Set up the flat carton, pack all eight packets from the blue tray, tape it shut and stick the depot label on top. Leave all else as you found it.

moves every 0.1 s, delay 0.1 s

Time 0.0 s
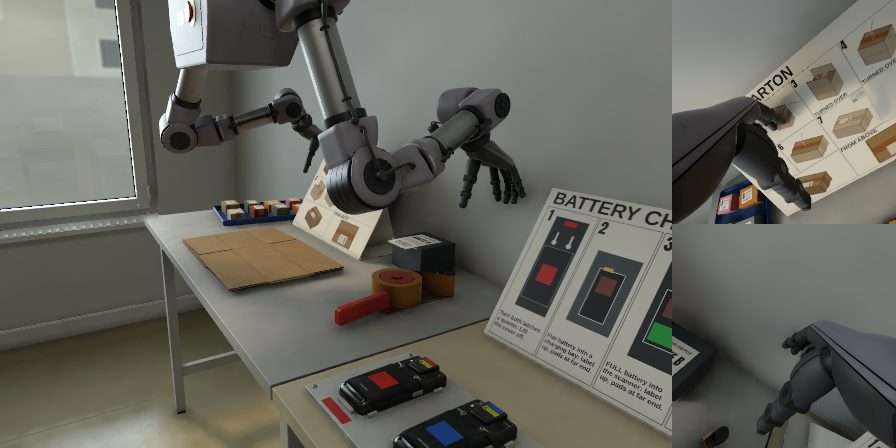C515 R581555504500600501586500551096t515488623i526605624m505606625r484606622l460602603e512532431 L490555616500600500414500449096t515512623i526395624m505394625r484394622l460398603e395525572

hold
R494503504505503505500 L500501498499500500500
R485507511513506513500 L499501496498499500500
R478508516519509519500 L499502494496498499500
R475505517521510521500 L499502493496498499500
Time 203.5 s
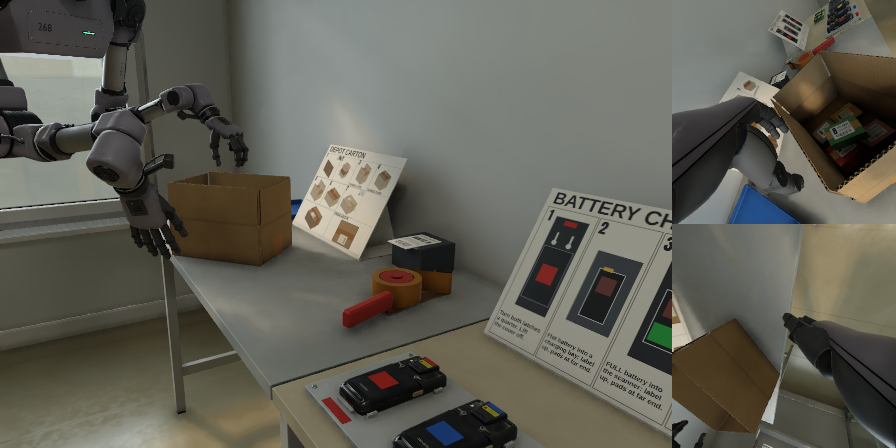C515 R410560505501514599509599486029t556604574i530643597m505654602r480644597l456622585e334521500 L419550609508600504410505543064t515493624i524414625m505414625r489460566l473462559e319521639

L492501553514496502500
L493499553513496501500
L495499553512495501500
L499506546508491501500
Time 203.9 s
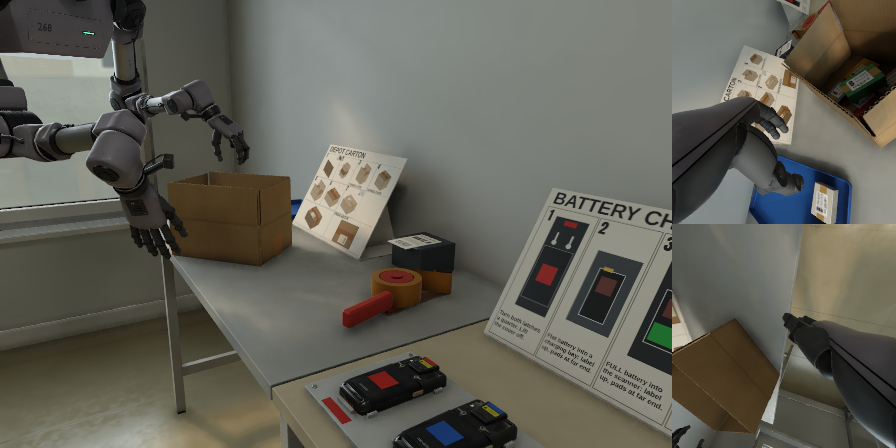C515 R410560505501514599509599486029t556604574i530643597m505654602r480644597l456622585e334521500 L416550632504598522407496538064t515493624i524414625m505414625r489460566l473462559e322507670

L502516537502485501500
L503524525496482501500
L503526519494482501500
L502526515493482500500
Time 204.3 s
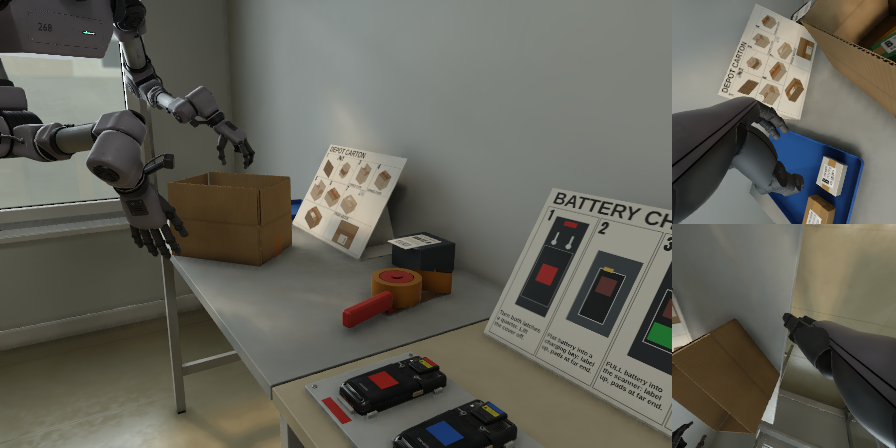C515 R410560505501514599509599486029t556604574i530643597m505654602r480644597l456622585e334521500 L416557646498597523402493518064t515493624i524414625m505414625r489460566l473462559e329491687

L501526512493482500500
L499527510492482500500
L499527509492482500500
L498528509492483500500
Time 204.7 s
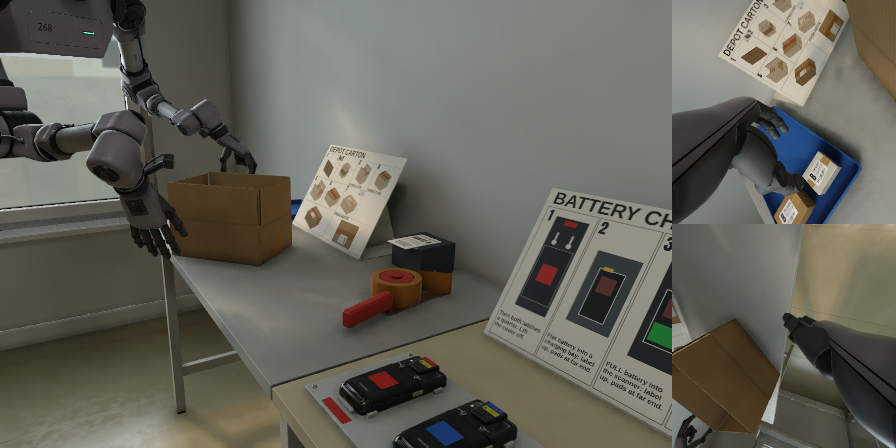C515 R410560505501514599509599486029t556604574i530643597m505654602r480644597l456622585e334521500 L416568650493599511400493493064t515493624i524414625m505414625r489460566l473462559e327496683

L497528508492483500500
L496528508492482500500
L495527506492482500500
L496519504494488500500
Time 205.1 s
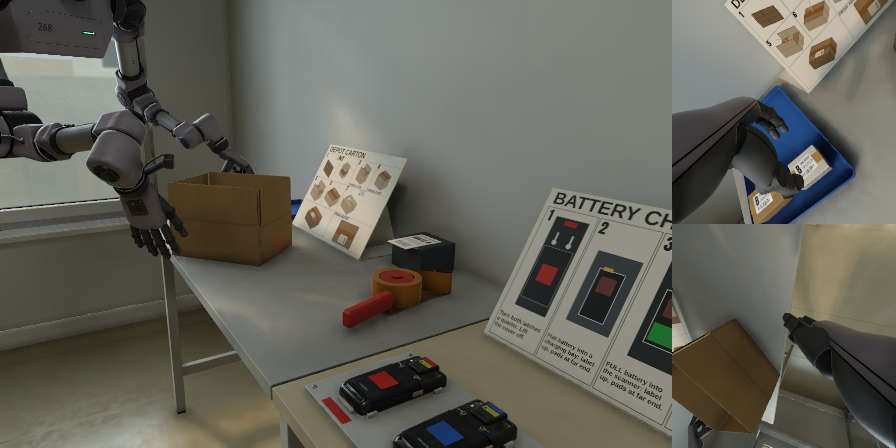C515 R410560505501514599509599486029t556604574i530643597m505654602r480644597l456622585e334521500 L415579653491600497405491469064t515493624i524414625m505414625r489460566l473462559e324501677

L498509502
L500502501
hold
hold
L500512498500498500500
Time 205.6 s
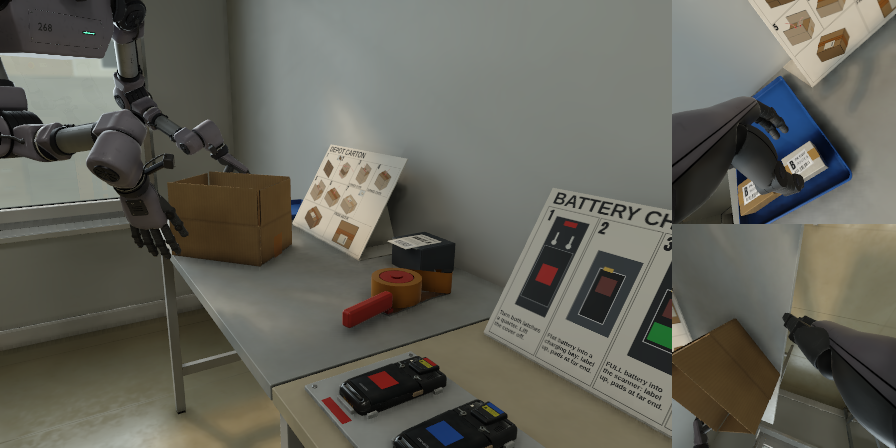C515 R410560505501514599509599486029t556604574i530643597m505654602r480644597l456622585e334521500 L414583653492599493408490463064t515493624i524414625m505414625r489460566l473462559e323503675

L501528495500497500500
L500535492500497500500
L500528495
L500523499
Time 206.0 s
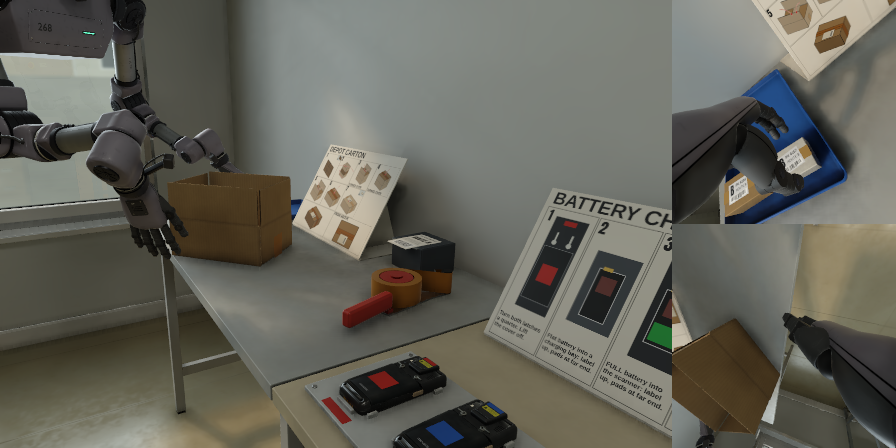C515 R410560504501514599509599486029t556604574i530643597m505654602r480644597l456622585e334521500 L414592651492599492409489460064t515493624i524414625m505414625r489460566l473462559e323509666

L500521501
L500514500
L500506500
L500501500
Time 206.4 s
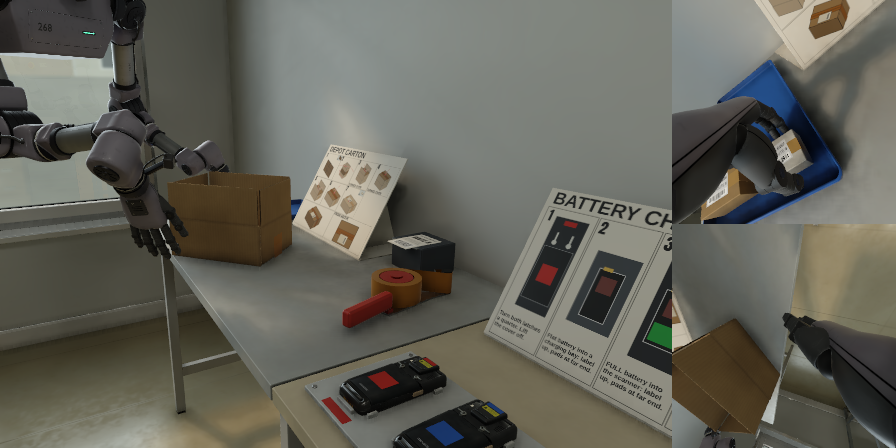C515 R410560505501514599509599486029t556604574i530643597m505654602r480644597l456622585e334521500 L414600651492599493409490460064t515493624i524414625m505414625r489460566l473462559e324513660

hold
hold
L501500500
L502500501 B499499500
L504500501 B497498500
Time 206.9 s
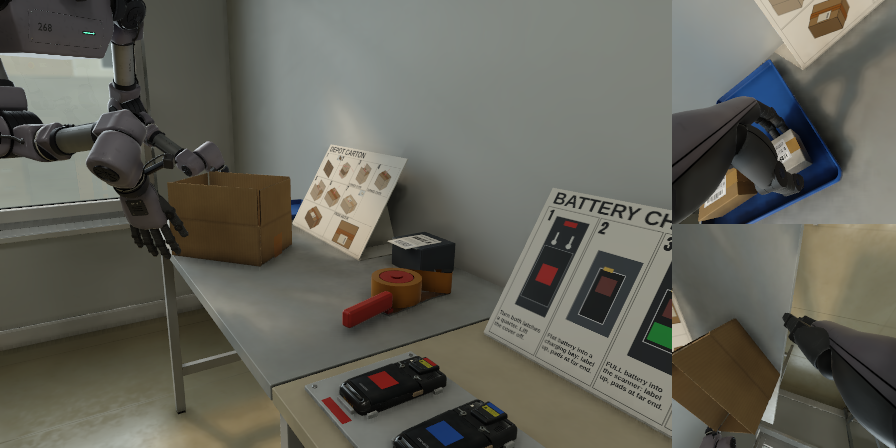C515 R410560505501514599509599486029t556604574i530643597m505654602r480644597l456622585e334521500 L415601651492599493409490460064t515493624i524414625m505414625r489460566l473462559e324514660

L505500501 B495497500
L507500501 B493496500
L509500502 B492495500
L510500502 B491494500
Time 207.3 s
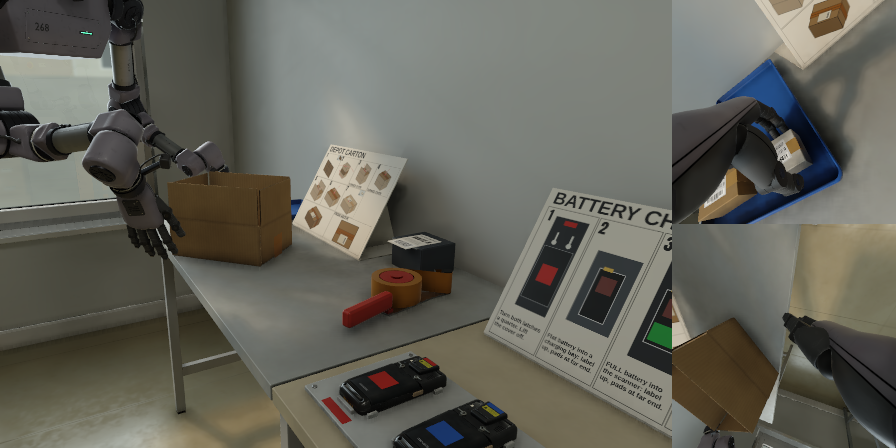C515 R408560504501514599509599486029t556604574i530643597m505654602r480644597l456622585e332521500 L415601651492599493409490460064t515493624i524414625m505414625r489460566l473462559e324514660

L511500502 B490494500
L513500502 B489493500
L514500502 B489493500
L516499502 B487492500
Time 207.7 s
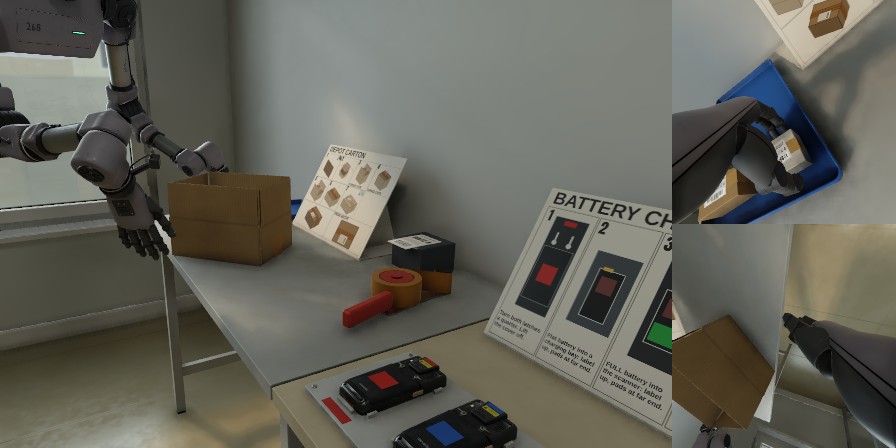C515 R403560504501514599509599486029t556604574i530643597m505654602r480644597l456622585e327521499 L415601651492599493409490460064t515493624i524414625m505414625r489460566l473462559e323515659

L516499502 B486491500
L516500504 B486491500
L516500503 B486491500
L519499503 B485491500
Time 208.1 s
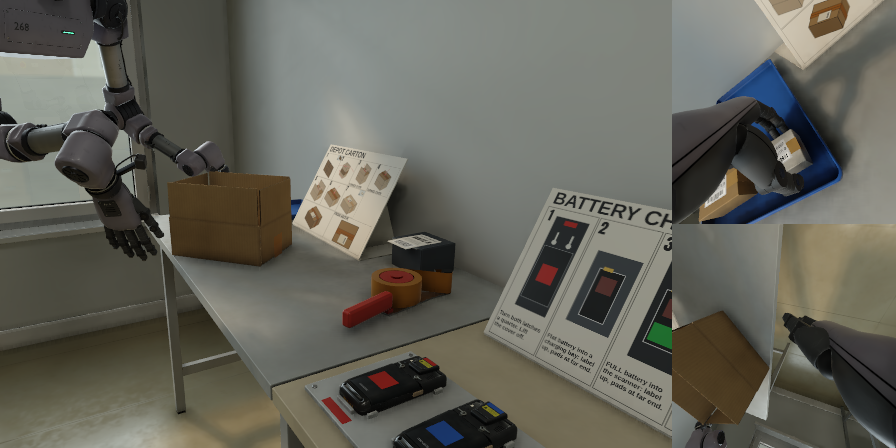C515 R396560502501514599509599486029t556604574i530643597m505654602r480644597l456622585e321521498 L414601651492599493409490460064t515493624i524414625m505414625r489460566l473462559e322516657

L518500503 B485491500
L516501503 B485491500
L517500503 B485491500
L517499503 B486491500
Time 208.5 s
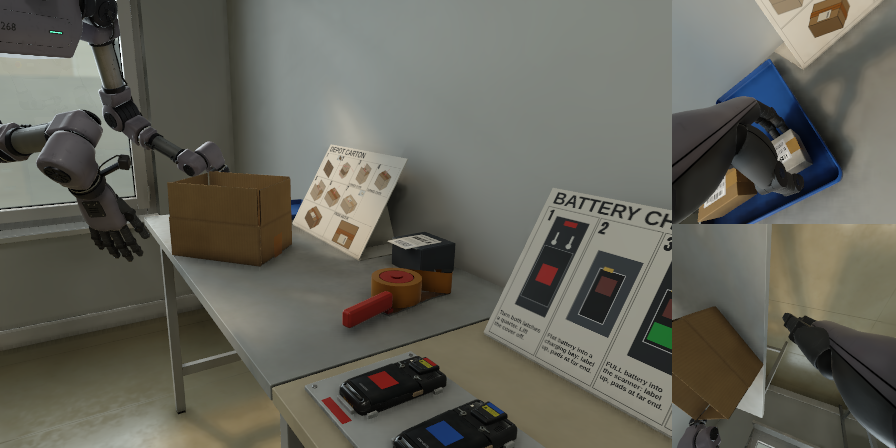C515 R390560501501514599509599486029t556604574i530643597m505654602r480644597l456622585e314521497 L415601651492599493409490460064t515493624i524414625m505414625r489460566l473462559e322518655

L514500503 B487491500
L516499503 B487492500
L514500502 B488493500
L513500502 B489493500
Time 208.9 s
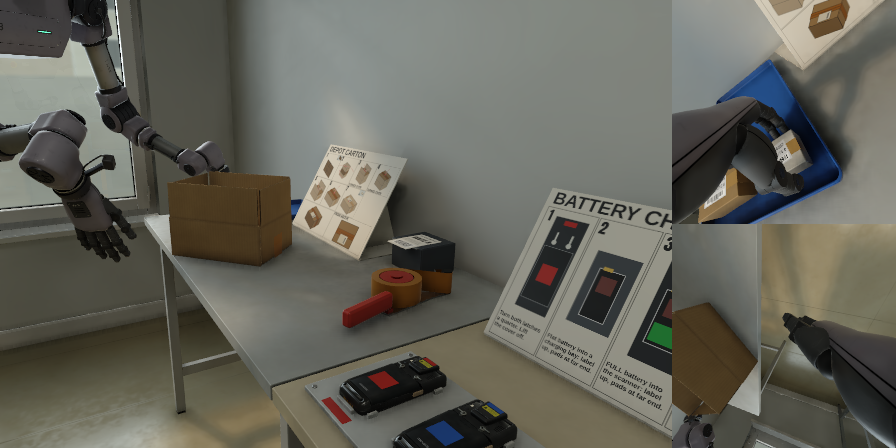C515 R383560500501514599509599486029t556604574i530643597m505654602r480644597l456622585e308521495 L415601651492599492409490460064t515493624i524414625m505414625r489460566l473462559e321518653

L512500502 B490493500
L511500501 B491494500
L509500502 B492495500
L506500502 B494497500
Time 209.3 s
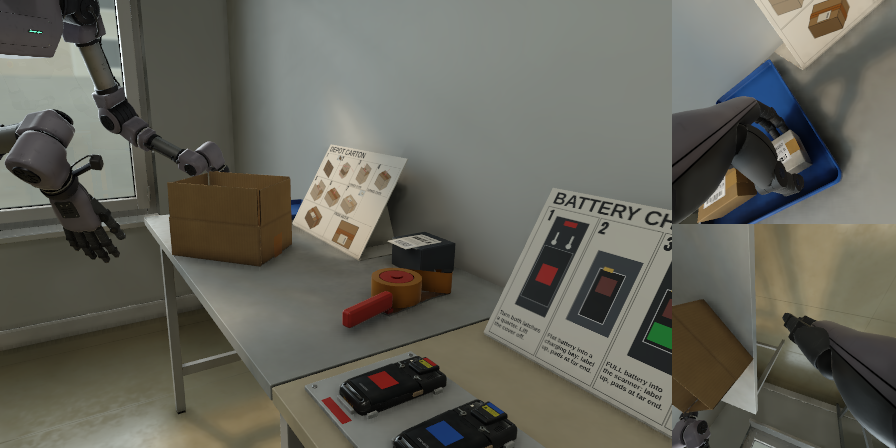C515 R378560499501514599509599486029t556604574i530643597m505654602r480644597l456622585e303521494 L415601651492599493409490460064t515493624i524414625m505414625r489460566l473462559e320519650

L506499501 B495497500
L504499500
hold
hold
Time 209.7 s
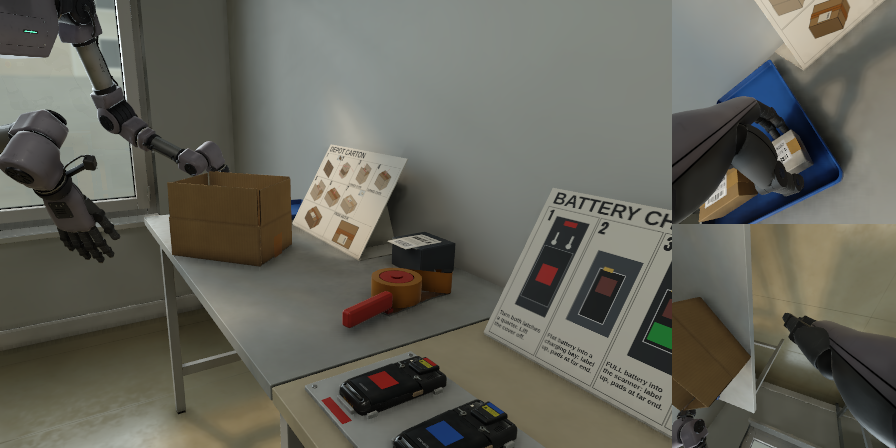C515 R376560499501514599509599486029t556604574i530643597m505654602r480644597l456622585e300521494 L415600651492599493409490460064t515493624i524414625m505414625r489460566l473462559e320519650

hold
hold
Lt500499500i500501500
Lt500495500i500505500m500504500
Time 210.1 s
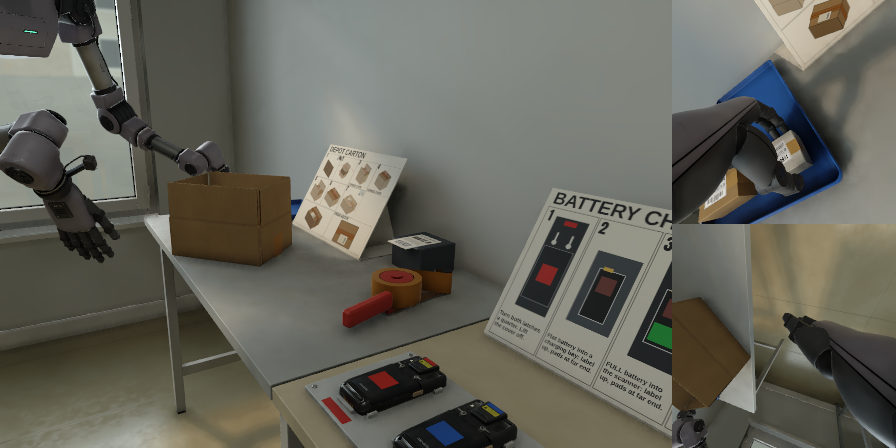C515 R376560498501514599509599486029t556604574i530643597m505654602r480644597l456622585e300521494 L415600651492599493409490460064t515493624i524414625m505414625r489460566l473462559e320519649

Lt500494500i499506500m500505500
Lt500494500i499506500
Lt500495500i500505500m500505500
Lt500496500i500505500m500505500
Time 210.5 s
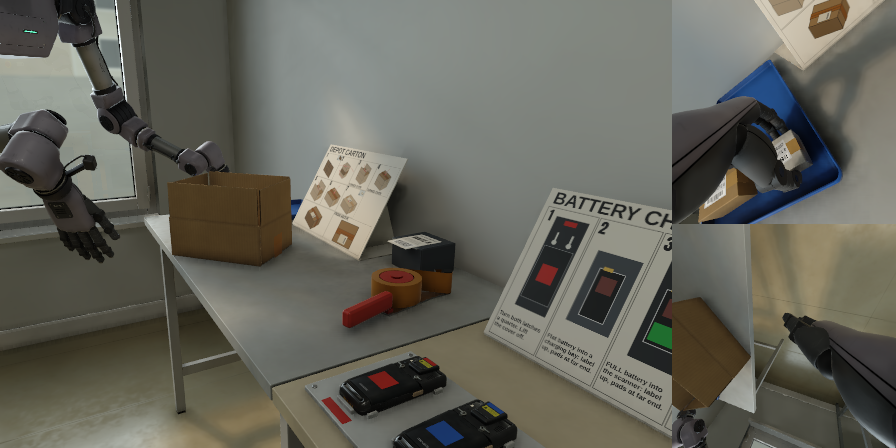C515 R376560498501514599509599486029t556604574i530643597m505654602r480644597l456622585e300521494 L415600651492599493409490460053t515487624i523420625m505419625r489460566l473462559e320519649

Lt500496500i500505500
Lt500501500i500500501m500505500
Lt501496500i500501500m500501500
Lt501489499i500504499m500503499r500500498l500500498
Lt501482497i499508498m500506498r500500497
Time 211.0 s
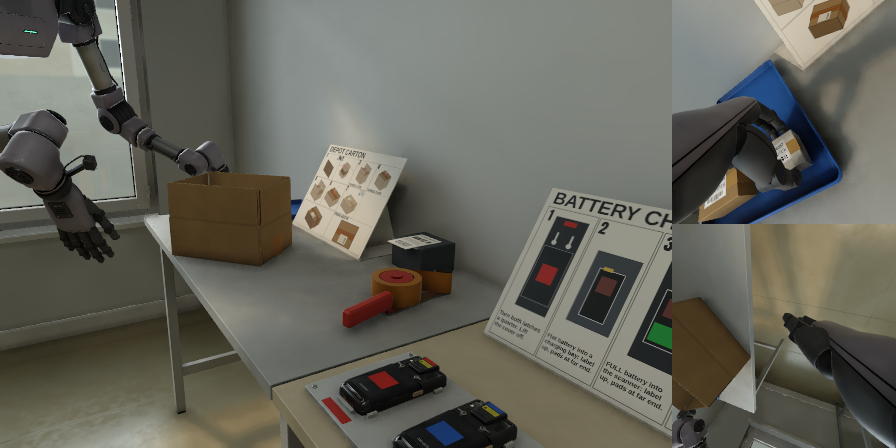C515 R376560498501514599509599486029t556604574i530643597m505654602r480644597l456622585e300521494 L415600651492599493409490460049t515487624i523423626m505423625r489460566l473462559e320519649

L501485500t501483497m500507498l500500497
L503463499500501499500t501483497i499510499m500509498r500500497
L507449491501504498500r500500497l500500498
L510450477501509497500l500500498
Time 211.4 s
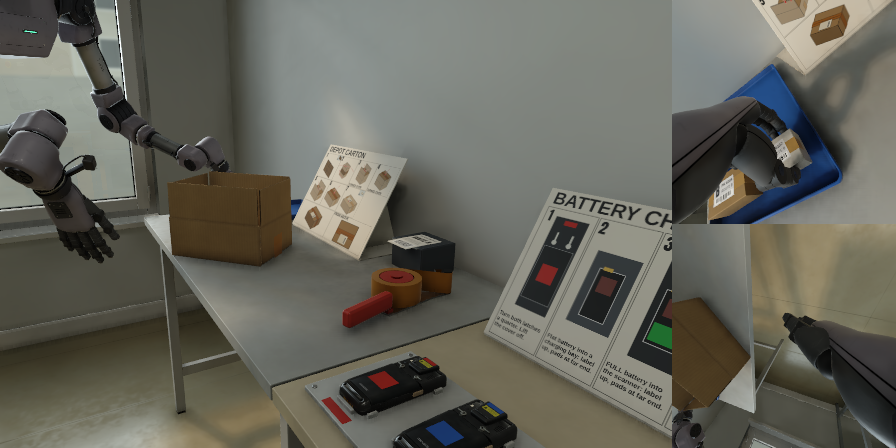C515 R376560498501514599509599486029t556604574i530643597m505654602r480644597l456622585e300521494 L415594651493599493409491460045t515483624i523423625m505423625r489460563l473462556e319517653

L513454465501513496500r500500497l500500498
L515458460501515494500
L516458459502516493500r500499497l500499498
L515458460503516492500
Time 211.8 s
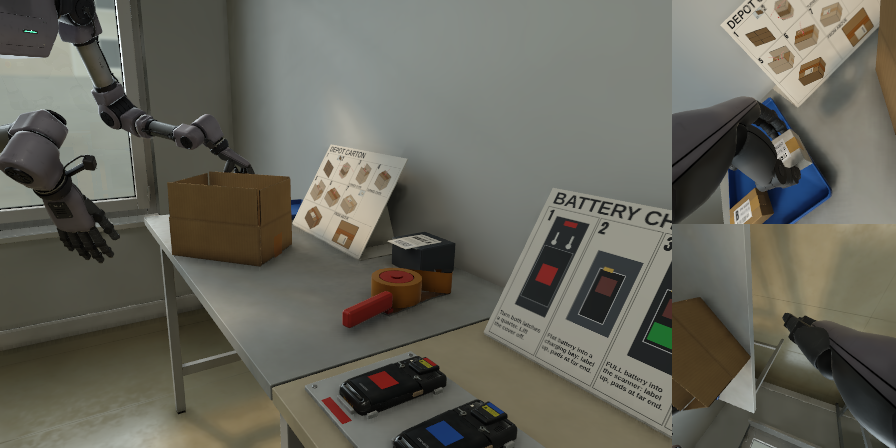C515 R376560498501514599509599486029t556604574i530643597m505654602r480644597l456622585e300521494 L420575639498600496403497475045t515483624i523424625m505423625r489459559l473462554e318516656

L513457462504516491500
L512455462504516490500r500499498l500499498
L512457462504515491500
L513459458503514491500
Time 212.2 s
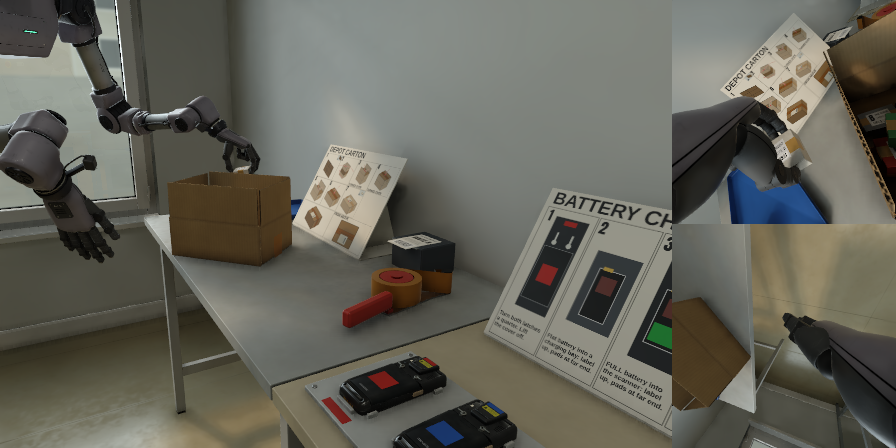C515 R376560499501514599509599486029t556604574i530643597m505654602r480644597l456622585e300521494 L426557624510599500401510497045t515483624i523424625m505423625r488458557l473461552e320519649

L513469454501513493500
L514480448500512495500
L515492446499510499500
L515499442498509501500
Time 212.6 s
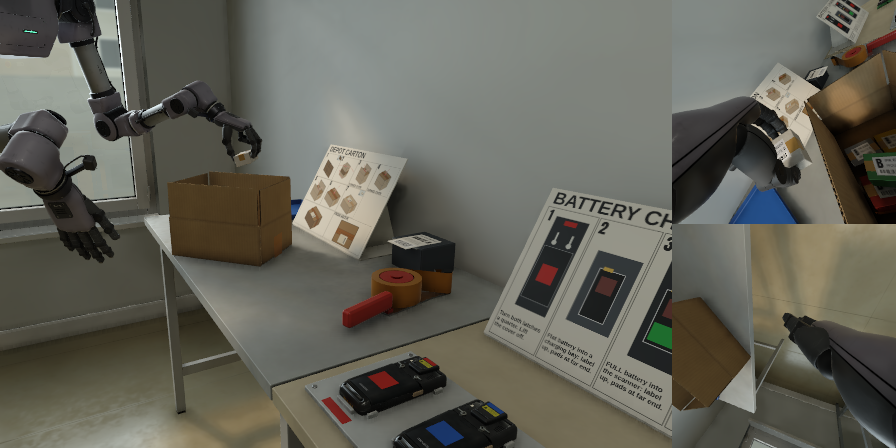C515 R376560499501514599509599486029t556604574i530643597m505654602r480644597l456622585e300521494 L432544605520598500403520516045t515483624i523424625m505423625r488458556l472460551e324524633

L514508445498509504500
L514518447498509507500
L513531459500507511500
L512545473503504514500
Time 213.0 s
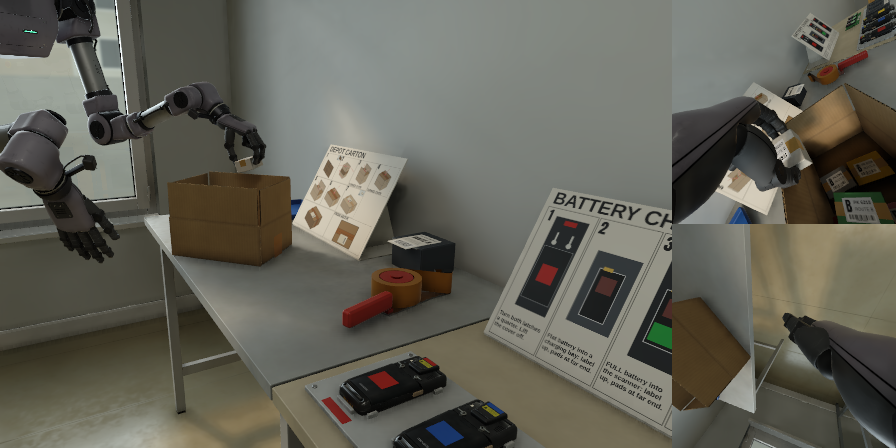C515 R376560498501514599509599486029t556604574i530643597m505654602r480644597l456622585e300521494 L438547583515599496405516528045t515483624i523424625m505423625r488458556l472460551e332525609

L509554489505502516500
L506558499505501517500
L505556504504500515500
L504551505503500513500
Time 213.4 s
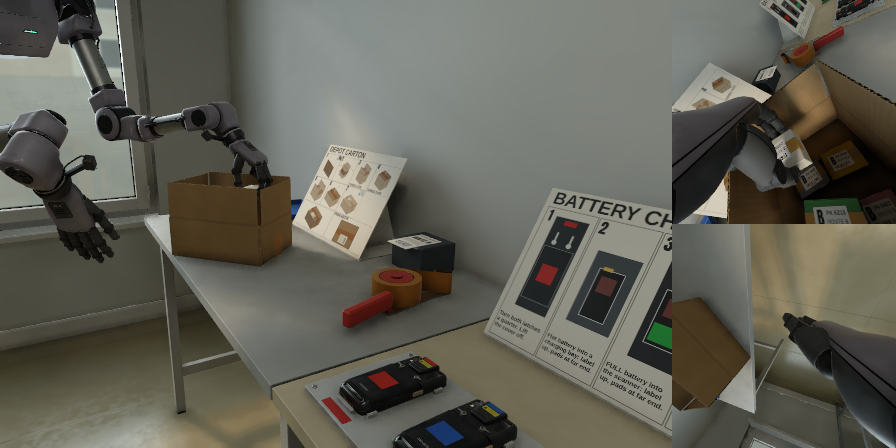C515 R376560498501514599509599486029t556604574i530643597m505654602r480644597l456622585e300521494 L441568576492600501406493533045t515483624i523424625m505423625r488458556l472460551e344521601

L503545505503500511500
L502536506502500508500
L501522504501500504500
L500511502
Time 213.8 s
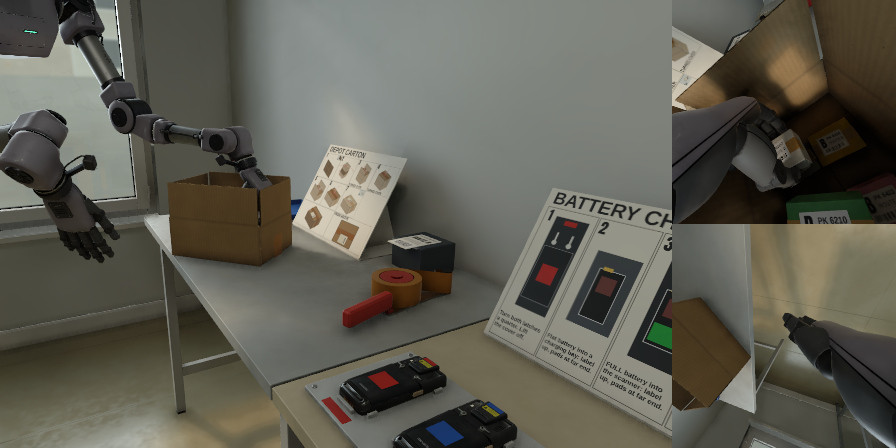C515 R376560498501514599509599486029t556604574i530643597m505654602r480644597l456622585e300521494 L442586578476597504408476532045t515483624i523424625m505423625r488458556l472460551e354516600

L500502500
hold
Li499509499r500499500l500499500
Lt501492499i500504499m500504499
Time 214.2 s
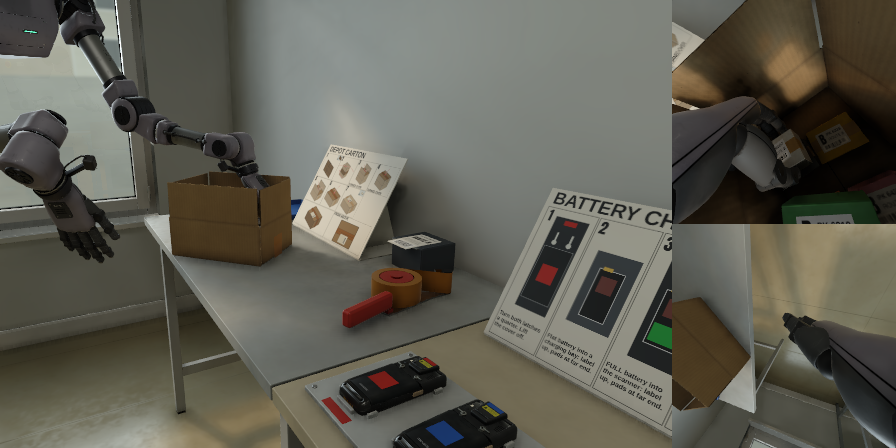C515 R376560498501514599509599486029t556604574i530643597m505654602r480644597l456622585e300521494 L442589578475597505409475532045t515483624i523424625m505423625r488458556l472460551e356515599

Lt500501500i500500499m500500501r500501500l500501500
Li500499500m500499500r500501500l500501500
hold
Lt501500500i500499500m500499499
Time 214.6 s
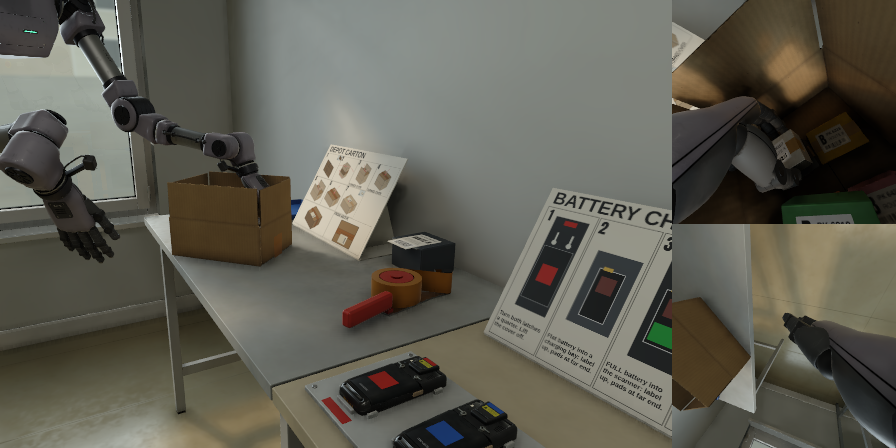C515 R376560498501514599509599486029t556604574i530643597m505654602r480644597l456622585e300521494 L442589578475597505409475532048t514486624i523422625m505422625r488458556l472461551e356515599

Lt500501500i500499500m500498500
Lt500505500i501494500m500495500r500500501l500500501
Lt500509500i501491500m500492500r500501505l500501504
Lt500507500m500493500
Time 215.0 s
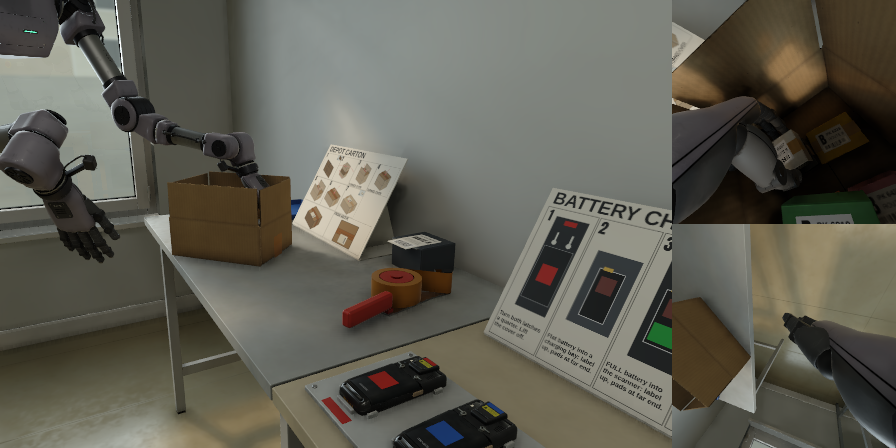C515 R376560498501514599509599486029t556604574i530643597m505654602r480644597l456622585e300521494 L442589578475597505409475532055t515488624i524418625m505418625r488458556l472461552e356515599

Lr500501505l500501505
Li500499500r500501505l500501505
Lr500501505
L499486498500500497500
